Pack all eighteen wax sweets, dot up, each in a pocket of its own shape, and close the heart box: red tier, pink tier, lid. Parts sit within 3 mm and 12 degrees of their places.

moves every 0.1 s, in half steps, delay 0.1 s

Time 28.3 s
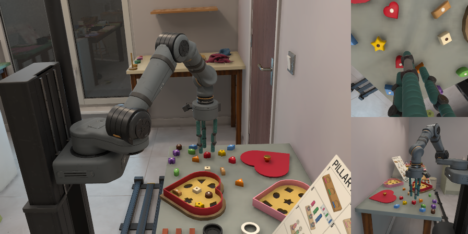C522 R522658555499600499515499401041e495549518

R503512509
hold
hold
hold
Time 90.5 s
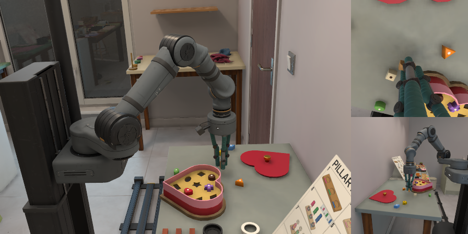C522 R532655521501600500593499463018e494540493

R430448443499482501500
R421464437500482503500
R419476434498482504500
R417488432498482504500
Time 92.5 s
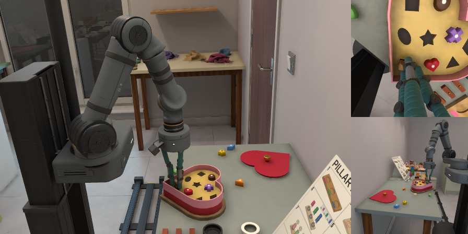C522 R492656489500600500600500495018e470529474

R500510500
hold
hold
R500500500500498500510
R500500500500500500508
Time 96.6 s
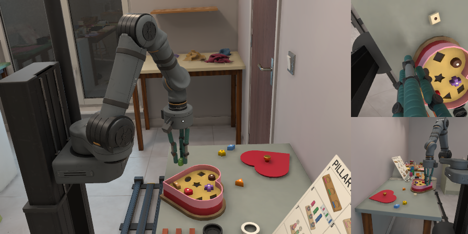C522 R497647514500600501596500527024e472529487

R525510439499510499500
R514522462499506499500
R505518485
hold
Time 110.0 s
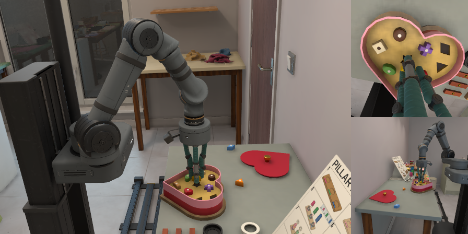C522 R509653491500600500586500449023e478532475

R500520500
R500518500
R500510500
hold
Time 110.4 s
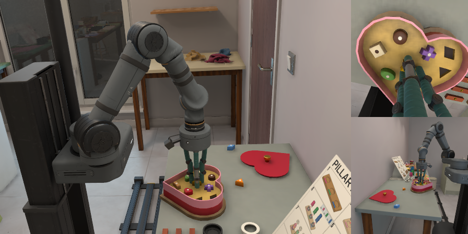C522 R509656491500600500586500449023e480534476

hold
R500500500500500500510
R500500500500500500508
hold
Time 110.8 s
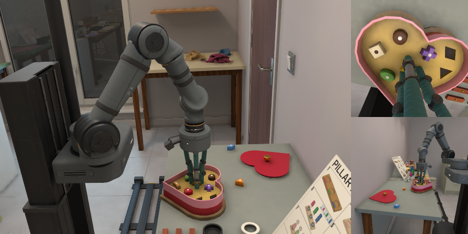C522 R509657491500600500586500449023e480534476

R500500500
R500488500
R500466500
R508454517500502500500
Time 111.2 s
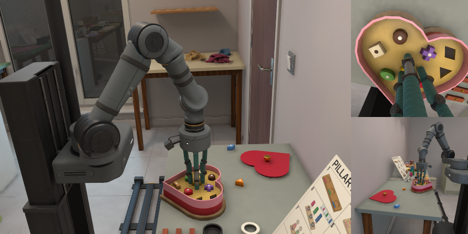C522 R509655491500600500586500449031e478532475

R524456546500508500500
R539470573499514501500
R545486589499518501500
R547498593500520500500
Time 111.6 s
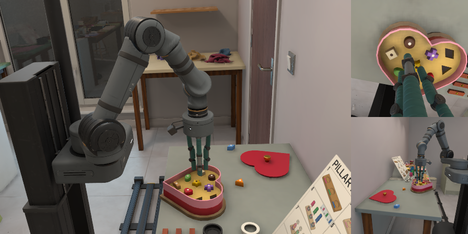C522 R515646502500600500582500443031e481532481

R548504595501520499500
R549506594501518499500
R549508594500518500500
R548508595500520500500e539538562
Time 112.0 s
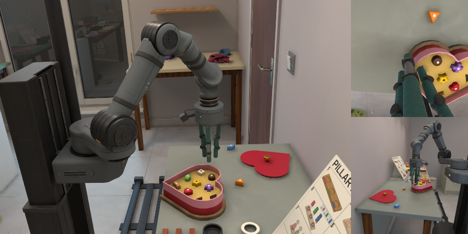C522 R525647523499600500573500431031e492538496

R548510595501520499500
R547512591500518497500
R548516592500518497500
R548520592501518499500
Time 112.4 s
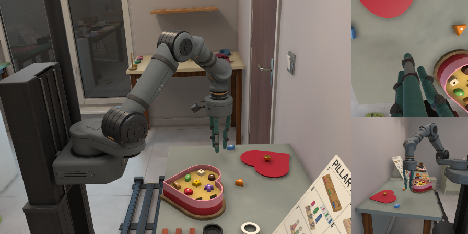C522 R536649543499600499562500421031e501547511

R548522592503520497500
R545526589502520496500
R544532585500518497500
R537536572501514499500
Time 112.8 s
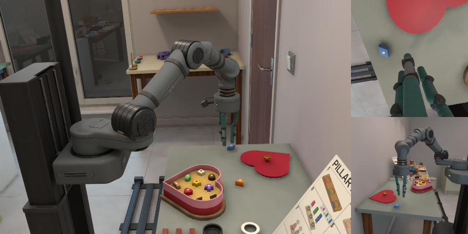C522 R546655563499600499549500413031e510559528

R527540546501508499500
R515528522503504497500
R507512507
R503502500
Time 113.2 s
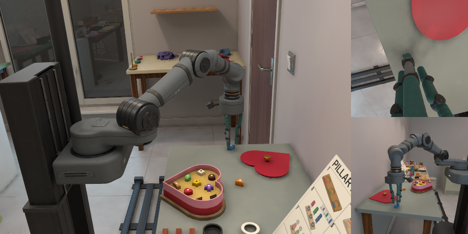C522 R551662572499600500543500410031e513566534

hold
hold
hold
hold
hold
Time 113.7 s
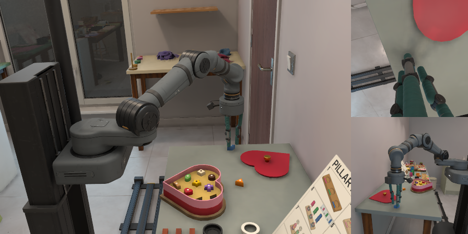C522 R551662572500600500544500410031e513566533

hold
R500512497
R501524499
R500522500
R499514501499500499489
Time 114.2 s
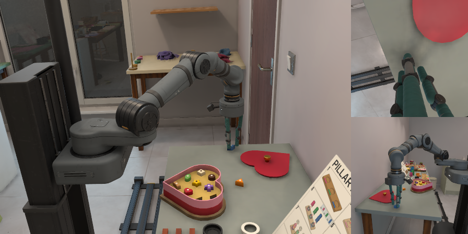C522 R551665572500600500544500410031e513568534

hold
R500500500500498500500
hold
R501496499500498500500
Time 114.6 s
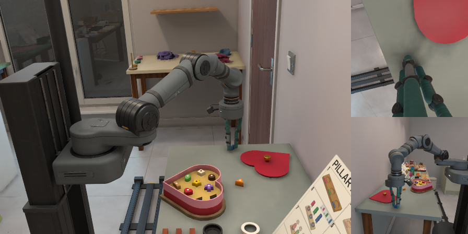C522 R551666572500600500544500410024e513568534

R497478494500498500500
R494456481500496500500
R486448450500490500500
R476452419499486501500
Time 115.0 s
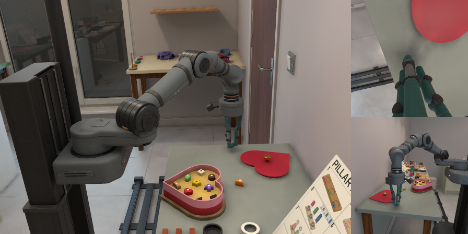C522 R550660569501600500547500412024e511561529

R471460401500484503500
R468470396500482503500
R468478396499482501500
R468482393499482501500
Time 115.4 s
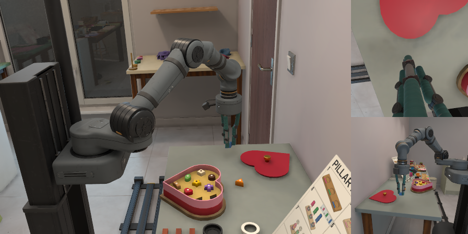C522 R544652548501600501558500418024e504548511

R468484393497482503500
R468486390497482503500
R468488393499482501500
R468490393500482503500
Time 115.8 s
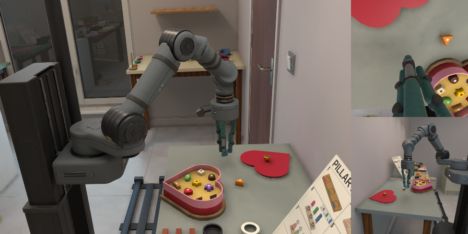C522 R536648524501600500569499427024e496540494

R468492393500482503500e463478425
R469494391499482501500
R468496390499482501500
R468498393499482501500
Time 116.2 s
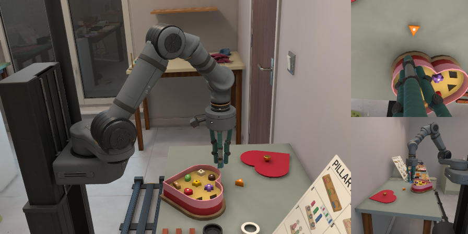C522 R529647500500600500578500438024e488535478

R469502394499482501500
R471506399499484501500
R476512419499488501500
R485516446499494499500
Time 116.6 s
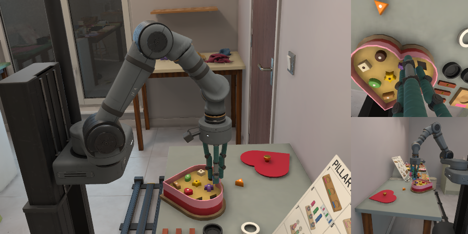C522 R523647480500600500585500447024e483532468

R492512474
R497504494499498501500
hold
R501500501500500500500
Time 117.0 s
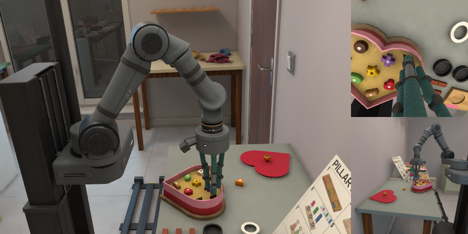C522 R521649473500600500587500450024e482533464

hold
hold
R499510499500506500500
R499520499500512500500
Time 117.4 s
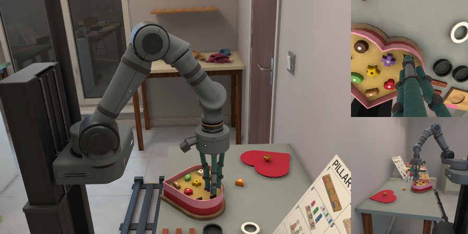C522 R521650473500600500586500450024e482533464

R499524499
R501524499
R501520499
R500518500
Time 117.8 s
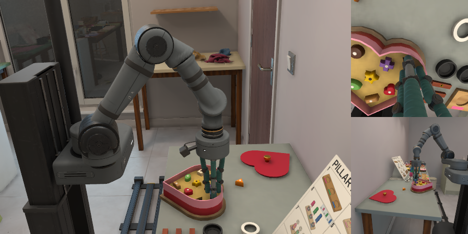C522 R521655473500600500584500446024e486535465

R500510500
hold
hold
R500500500500500500510
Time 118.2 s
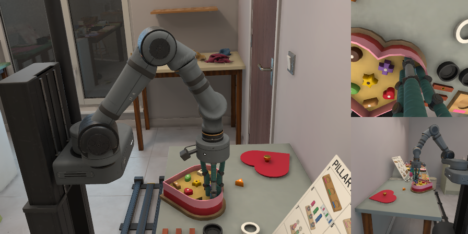C522 R521657473500600500584500446024e486536465

R499500501500500500505
hold
R500500500
R500488500
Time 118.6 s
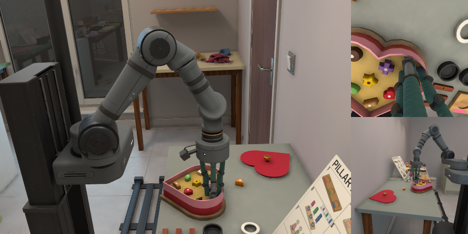C522 R521657473500600500584500446029e486536465

R500466500
R501442501
R504420504500502500500
R519430523499508501500
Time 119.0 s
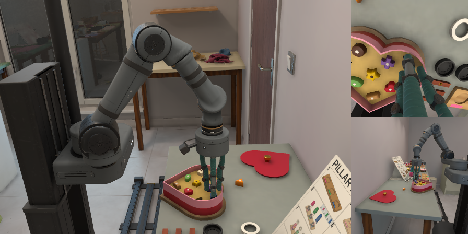C522 R521647473500600500584500445029e479530464

R544466552499518501500
R564502574500524503500
R568522579501526501500
R564534577500528500500e563540550
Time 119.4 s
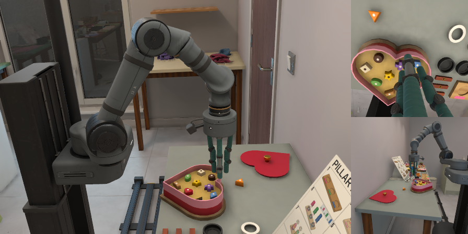C522 R531641485499600500575501434029e489533472

R560542573500528497500e561546550
R554554567500526497500e561552550
R549564558500524497500
R537564542501520499500
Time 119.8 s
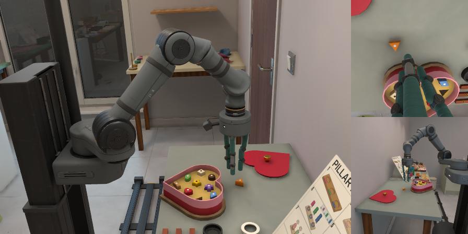C522 R544651500499600499561500420029e502544483

R522556523501514499500
R510538510500508497500
R503518503
hold
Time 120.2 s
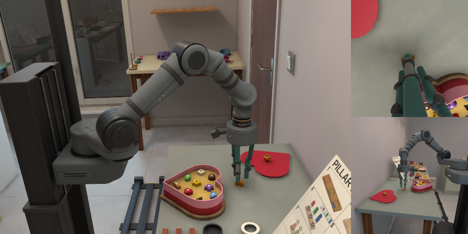C522 R548661504499600499553500415029e507550487

R500500500501500499500
hold
hold
R500512500
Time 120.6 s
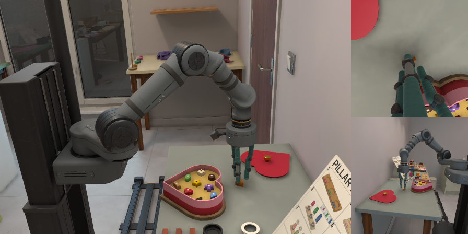C522 R548662505500600500553500415029e507550487

R500524500
R501522499
R501514499500500500484
R500506500
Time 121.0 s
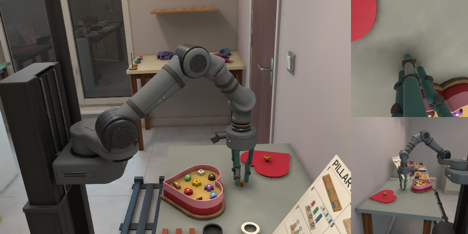C522 R548666505500600500553500415029e509552487

hold
R500500500500502500500
R499496499
R499478499
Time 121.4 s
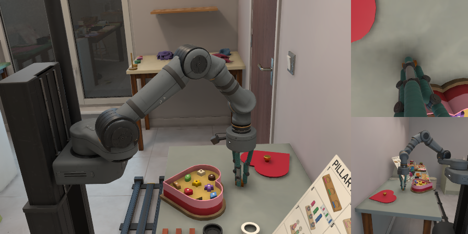C522 R548666505500600500552500415017e509553487

R496458496
R481442482500502500500
R463434466500504500500
R445440453
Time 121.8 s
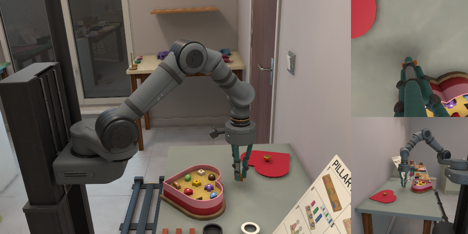C522 R546658503500600500552500414017e504547485

R437452444500504503500
R431464438500504503500
R428476438500504503500
R426484435499504501500
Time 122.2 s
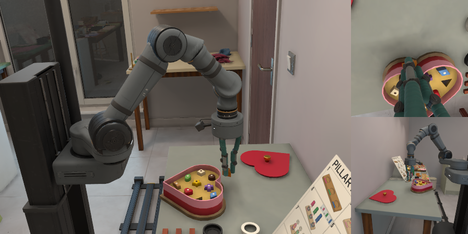C522 R531646489501600500549500413017e487534472

R424492434499504501500
R428502435500504503500
R435512440
R452522457
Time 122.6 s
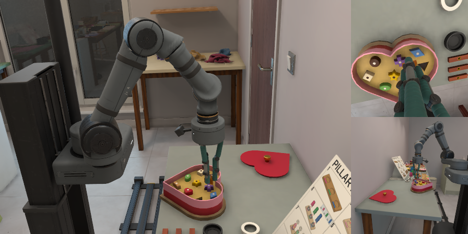C522 R515645475501600500546500411017e475529464

R471526475499502501500
R488516490
hold
R500500500
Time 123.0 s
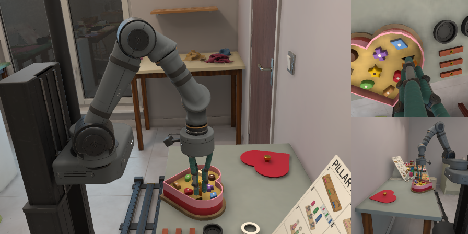C522 R509649470500600500545500411017e474529462

hold
R500502500
R500512500
R500522500500498500500
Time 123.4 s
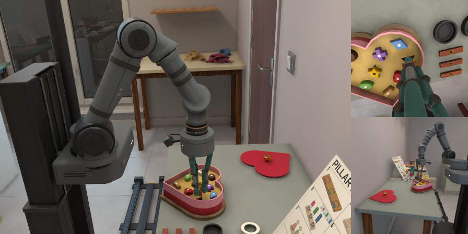C522 R509651470500600500546500411017e475530463

R500524500
R500522500
R500520500
R500518500e504516499
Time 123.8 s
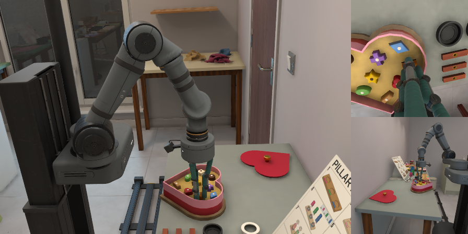C522 R509656470500600500546500411017e479533464

Re500510500
hold
hold
hold
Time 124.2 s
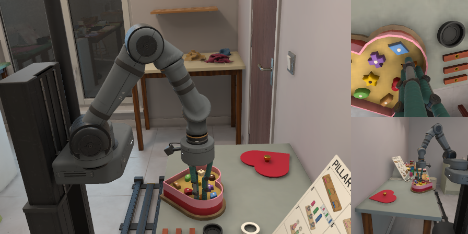C522 R509657470500600500546500411017e478534463

R500500500500500500510
R500500500500500500506
hold
hold
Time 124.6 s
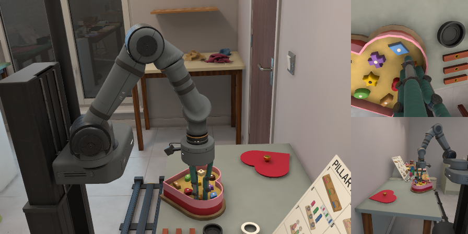C522 R509657470500600500546500411023e479534463

R500496500
R500478500
R503458503500502500500
R518448519500508500500
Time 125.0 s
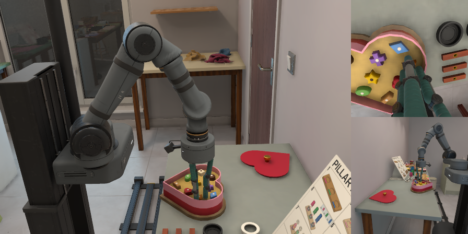C522 R509653470500600500546500411023e477533463

R538450538500514500500
R559468557499522501500
R570486569499528501516
R574498573500532500500
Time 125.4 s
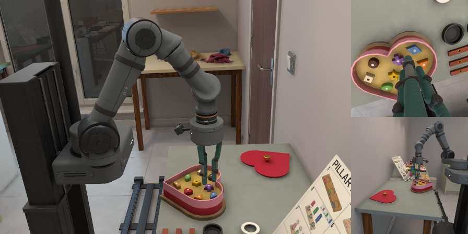C522 R519645480500600500534500406023e477530466

R576500572501532499500
R573502572501532499500
R573504572500532500500
R576508572499530499500
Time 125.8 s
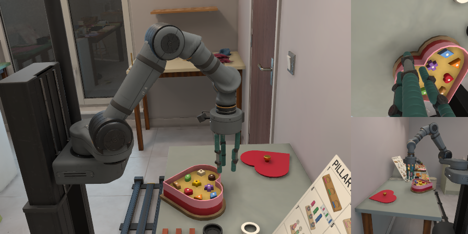C522 R537645498499600500507500400039e494537479

R576508572500530497500
R573508572500530497500
R573510572500530497500
R573514572500530497500
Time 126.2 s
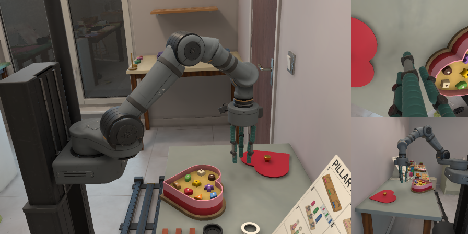C522 R554647513499600499484499401039e508546492

R574516570500530497500
R574518570501532499500e553560554
R573520569501530499500
R570526566500530497500
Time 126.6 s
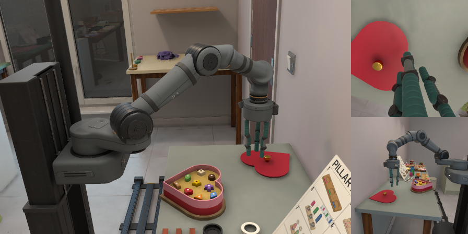C522 R568650527498600500463499407039e518555501

R563532561500528497500
R548536545502520496500
R530534526502510496500
R515518510500504497500
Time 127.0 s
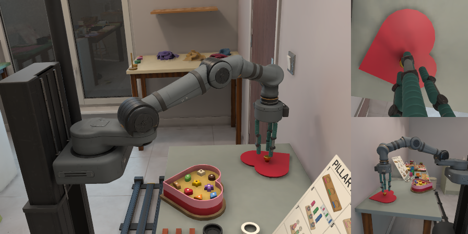C522 R580658539499600500447500415039e529571515

hold
R503500500
hold
R501504499
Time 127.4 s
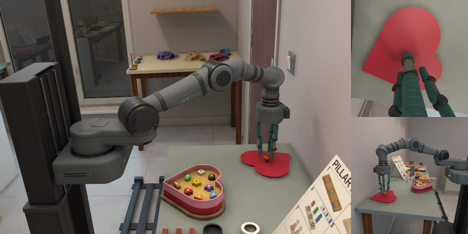C522 R581658540500600500446500416039e529572516

R501518499
R501532499
R501530499
R500520500500500500480
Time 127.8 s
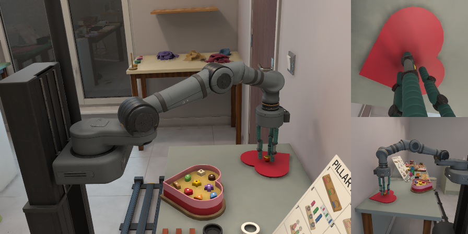C522 R581664539500600500446500416039e530575516

R500508500
R500502500500498500500
hold
R500500500500498500500
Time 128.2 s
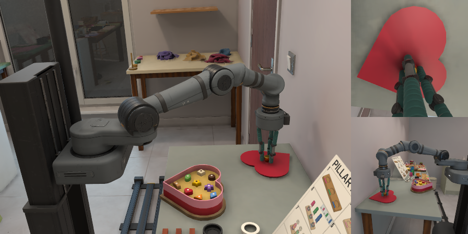C522 R581665539500600500447500415026e530576516

hold
R500496500500498500492
R499480499500496500500
R493460496500490500500
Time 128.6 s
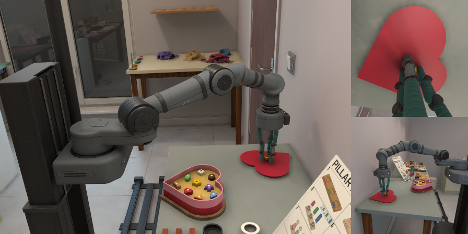C522 R581663539500600500449500414024e530574516

R486456488500478500500
R478462482500468500500
R471472478500466500500
R470476476500464500500
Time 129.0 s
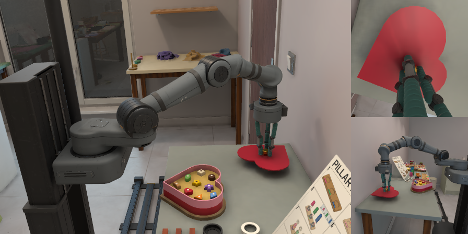C522 R578655537500600500465500406024e527568513

R468478475499462501500
R465480475500464503500
R465484475500464503500
R467484473500464500500e473474471
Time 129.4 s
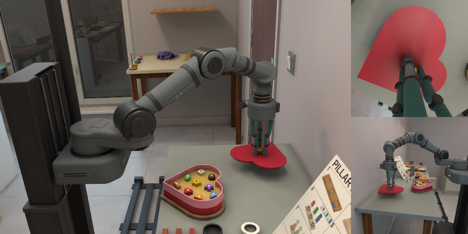C522 R570651530500600500496500400024e520557506

R465486475500464500500
R464488473500464503500
R465488475500464503500
R465488475499464501500
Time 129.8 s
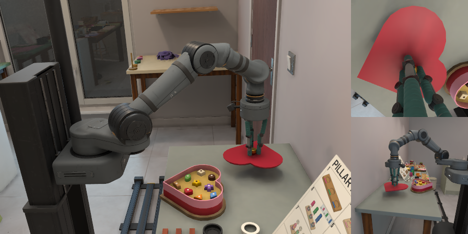C522 R562648525500600500524500403024e514551500

R464490473500464500500
R464490473500462500500
R465490475499464501500
R465492475499464501500
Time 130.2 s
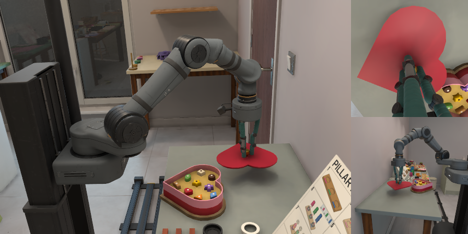C522 R554646519501600500550499414024e507546495

R465492475500464503500
R465492475501464501500
R465494475500464500500
R465494475500464500500
